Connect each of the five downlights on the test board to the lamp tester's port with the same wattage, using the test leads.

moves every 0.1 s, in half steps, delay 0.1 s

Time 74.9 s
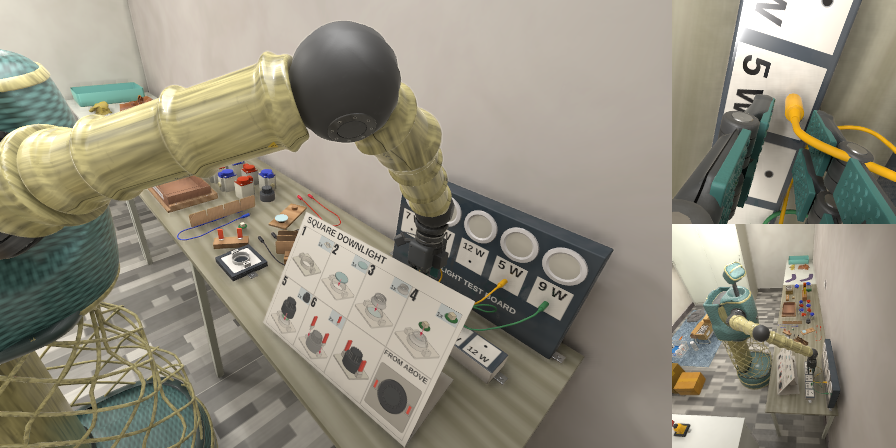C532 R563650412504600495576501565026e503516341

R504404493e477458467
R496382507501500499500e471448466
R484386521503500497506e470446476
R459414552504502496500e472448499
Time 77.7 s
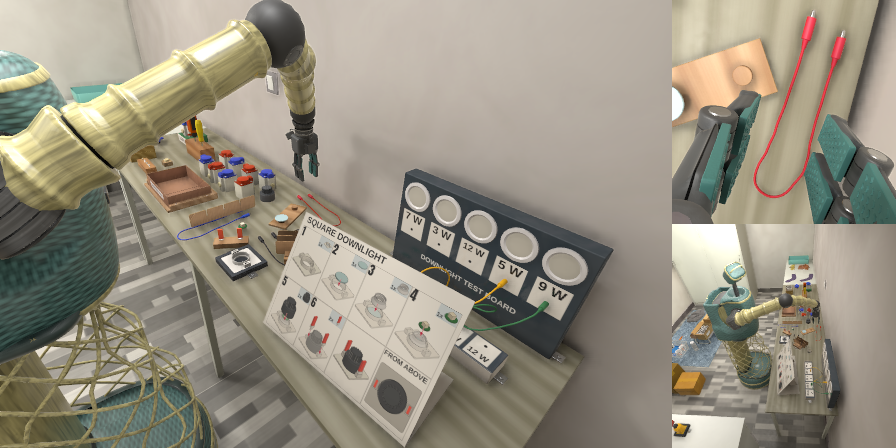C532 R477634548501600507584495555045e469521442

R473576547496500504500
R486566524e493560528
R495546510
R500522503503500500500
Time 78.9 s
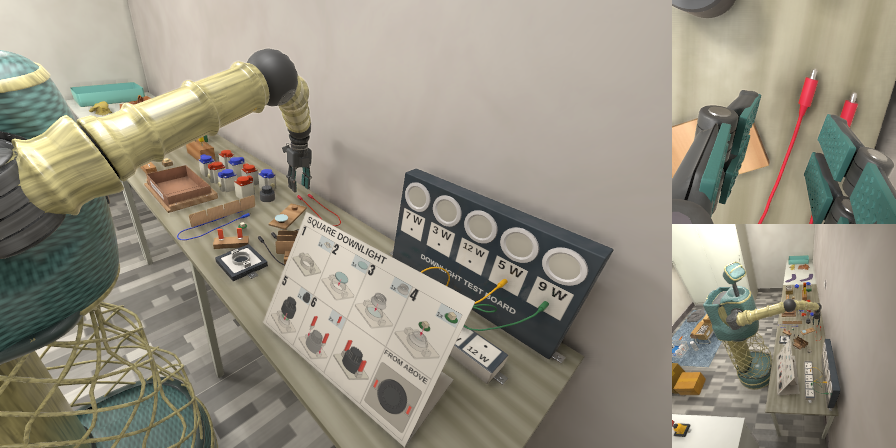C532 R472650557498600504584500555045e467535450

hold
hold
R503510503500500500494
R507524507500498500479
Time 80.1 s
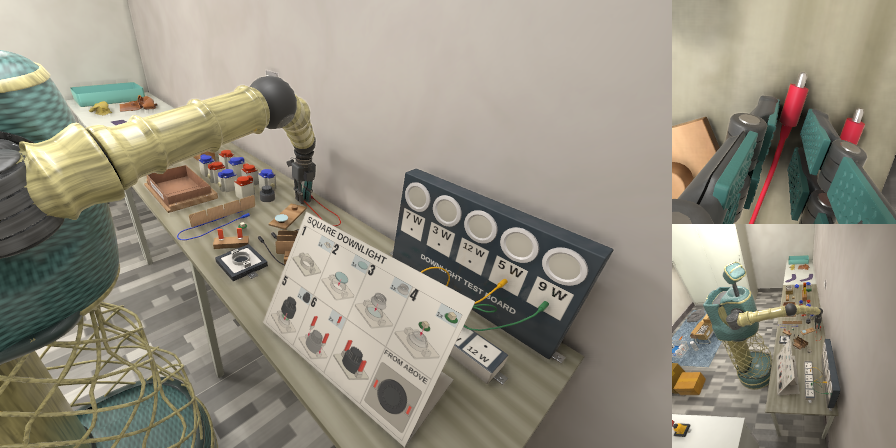C532 R476666560497600503582500557019e465550455

hold
hold
R500502497
R500500497500500500481
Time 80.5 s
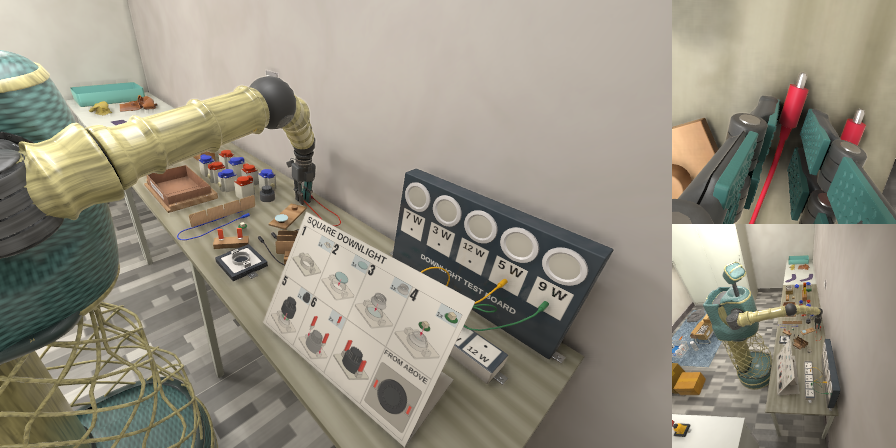C532 R476666560498600503582500557019e465550455

hold
hold
hold
hold
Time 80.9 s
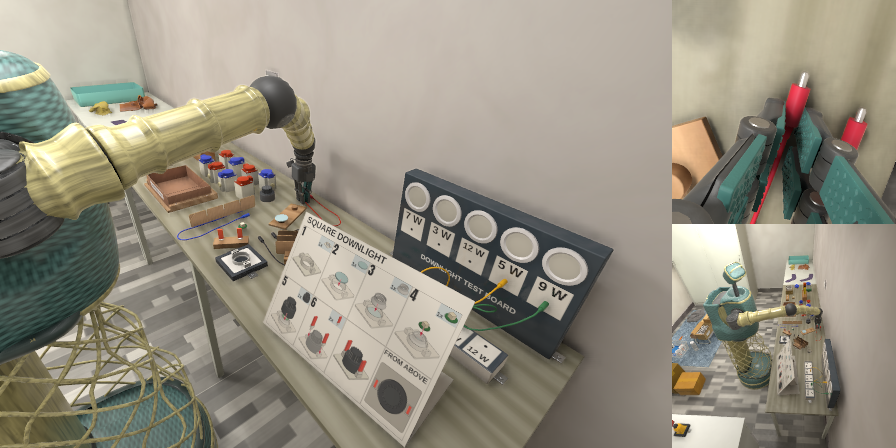C532 R476666560498600503582500557011e465550455

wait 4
R497498500
hold
hold
R500500500
R500498500
R500484500
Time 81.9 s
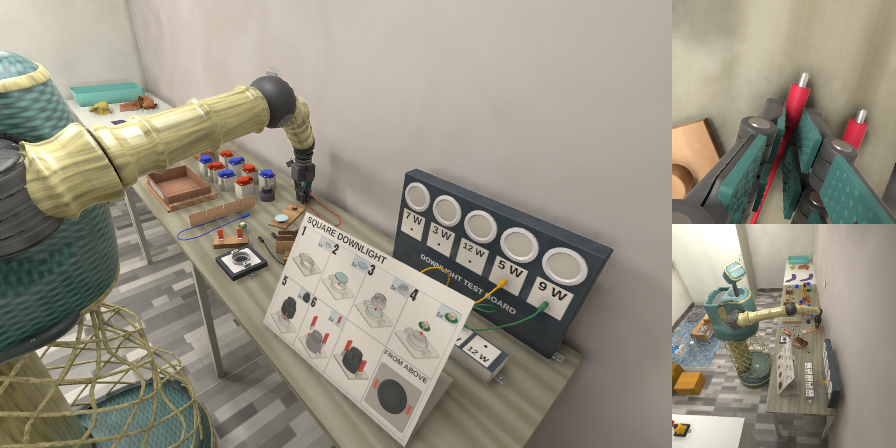C532 R476666560498600503582500557011e465549455

R500464500
R500436500503506497500e506452486
R497410500506512497500
R494386503510520496500
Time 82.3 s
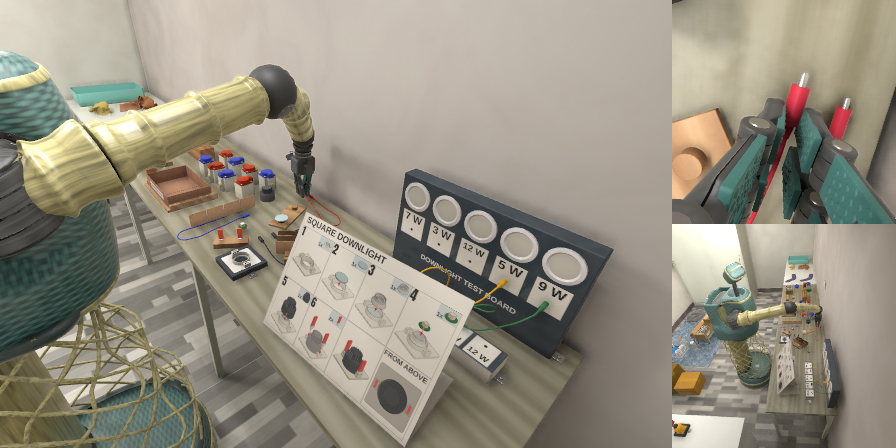C532 R476653560499600506585497553011e466539452

R491374505513530496500
R493368507516534496500e486390467
R491368505517536495500e481392463
R494366505519536496500e473392462
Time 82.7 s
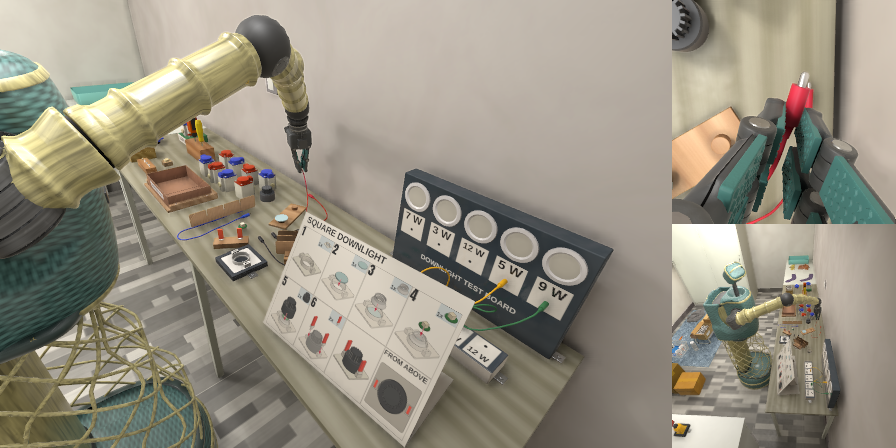C532 R474625562506598518595489530010e463514445

R493366507518534499500e466398463
R493366507518532499500e463404463
R491368505520532501500e462410462
R496366504518532502500e460416460
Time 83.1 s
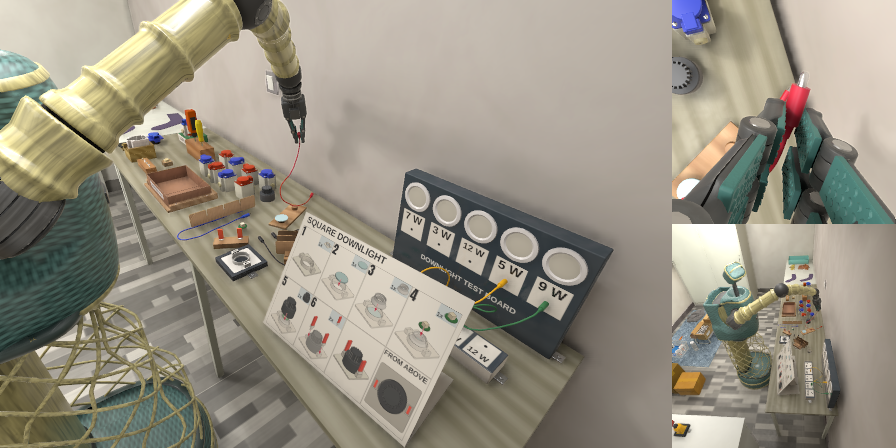C532 R472595563513595530599486504010e455493437

R496368501517532503500e462426462
R496368501517530503500e463432461
R496366501515528505500
R500366494513524505500
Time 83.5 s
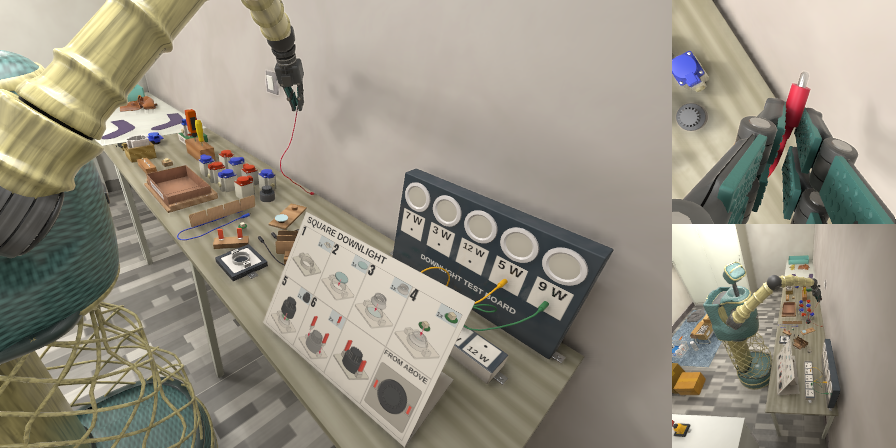C532 R471566563518591538597490479010e446477428

R506366489511524506500
R515366478508522509500e487458454
R525368465505520509500e499464449
R535370456504520510500
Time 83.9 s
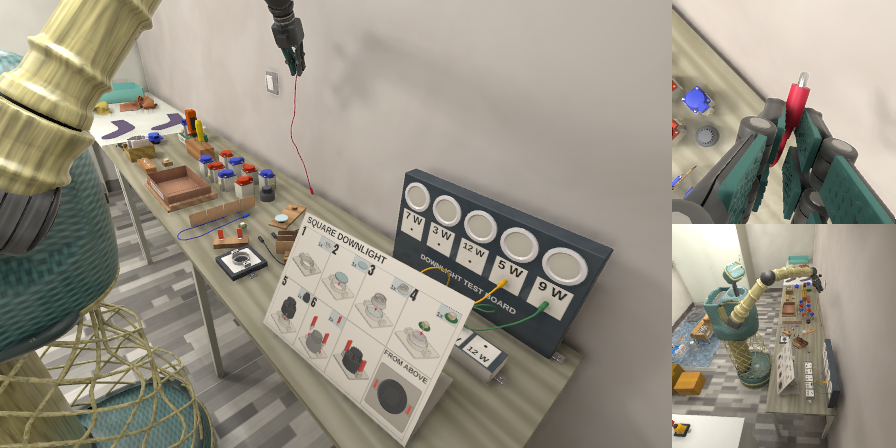C532 R474537558519589541593497463010e442467418

R541382450503522509500
R543412446500520506500
R546448444500518503500
R555478435499516501500e510482452
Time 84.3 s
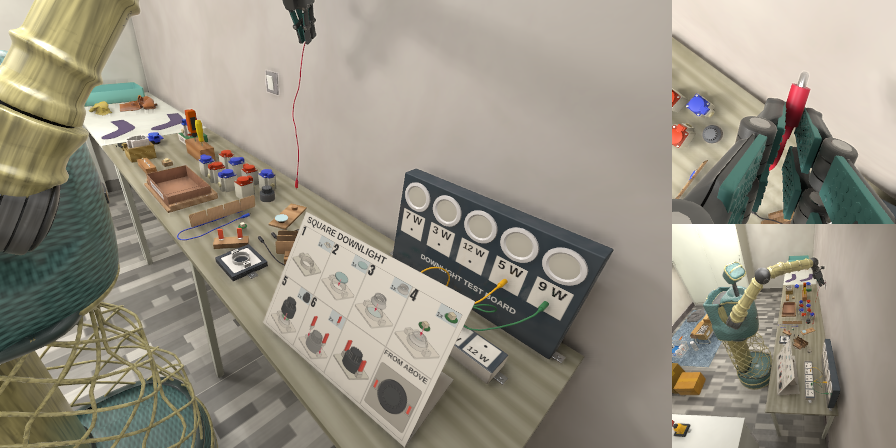C532 R483517546521589540586502449010e441461408

R566492424497516500500e516484447
R577498412496514498500e520486440
R581498402496514498500e522486433
R583500401497514500500
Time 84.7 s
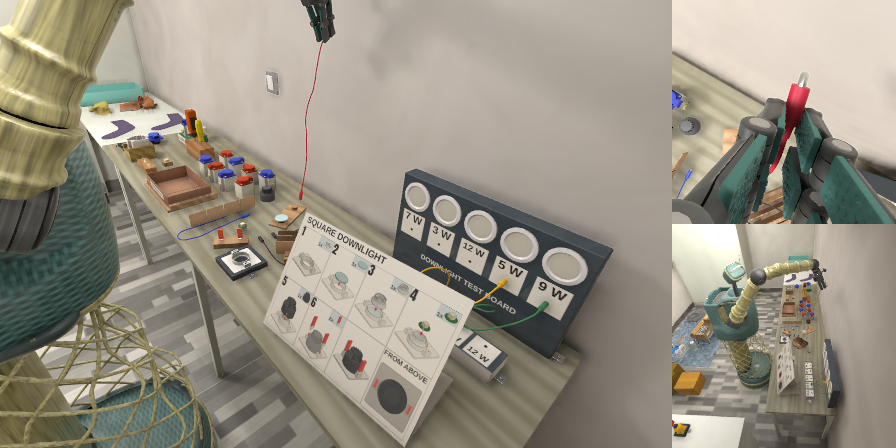C532 R499516528525590535580501440010e446457394

R587500400497514500500
R587498400497514500500
R581498402497514497500e521496437
R577498409497514497500e518498443
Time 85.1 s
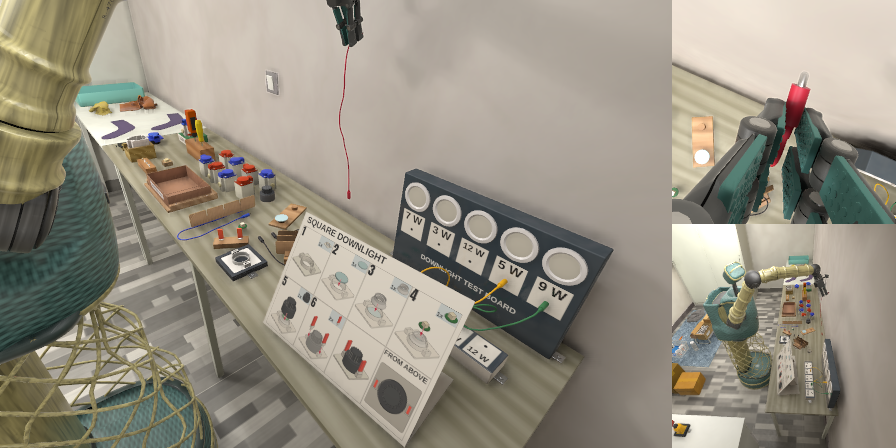C532 R518517506529590532573500432010e451456379

R571500417497514497500e511498454
R563514424499512499500
R553534428499510499500
R549562424497508497500
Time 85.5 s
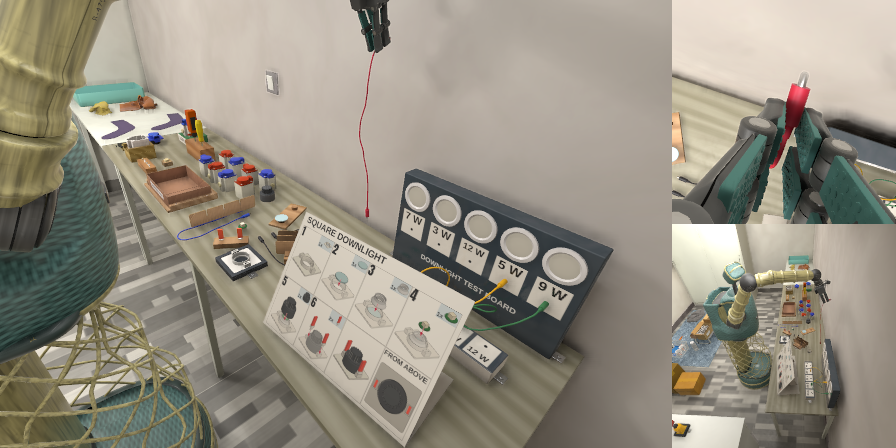C532 R532520489533590528567499426010e454456369

R542584419496506498500
R535600421e521512453
R531604422499502499500e524516453
R526598429497502497500e520514462
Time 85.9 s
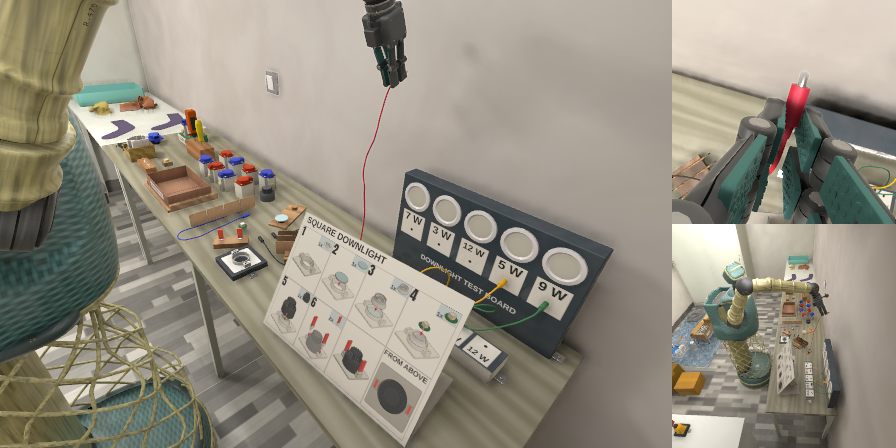C532 R541541471534590526565497424010e458458359

R522588436
R519584438496500498500
R518584437494500500500
R517584430494502503500e521516475
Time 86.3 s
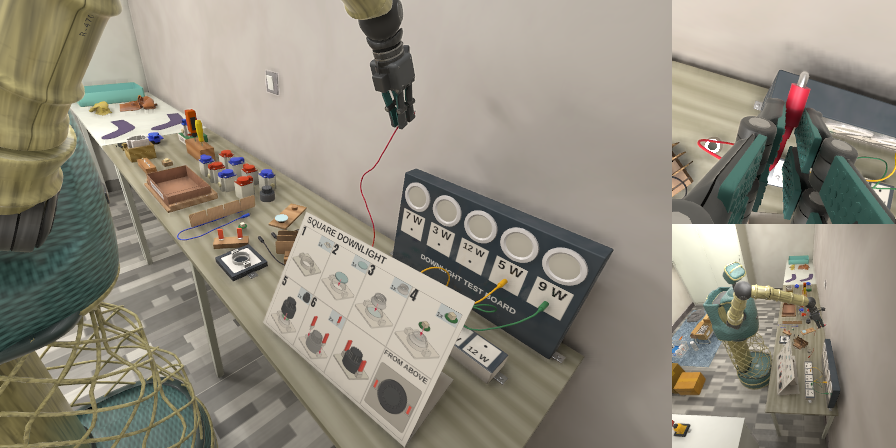C532 R545561457536591523565494424010e462461354

R517586424494502503500e524520470
R518586423494500505500
R521586423493500507500
R528586425493500507500
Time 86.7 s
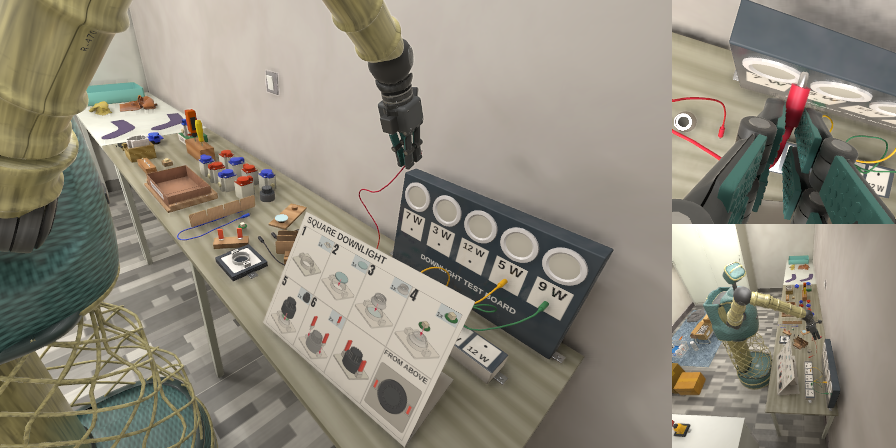C532 R550580440532593519565493424010e468466347

R536586425494500508500e543544470
R542586425494502508500e549552468
R545588425491502508500e550554472
R546586429491500508500e547556478
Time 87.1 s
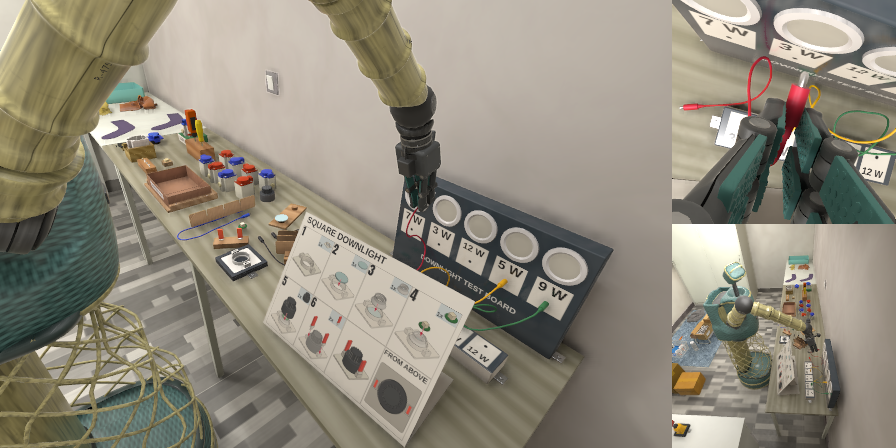C532 R559600424526596514565494424010e478477340

R545584434494500508500
R543582443494500508500
R543578455495500510500
R542578472497500511500
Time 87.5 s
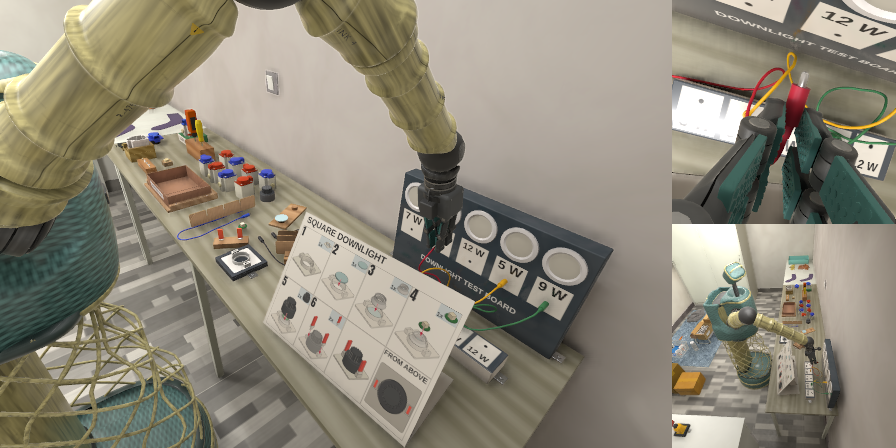C532 R568618411519598510565495424010e489491337

R539574486498500510500e545570504
R537566498498500510500e543570511
R537556507500500508500e538564517
R531534512500500506500e526544522
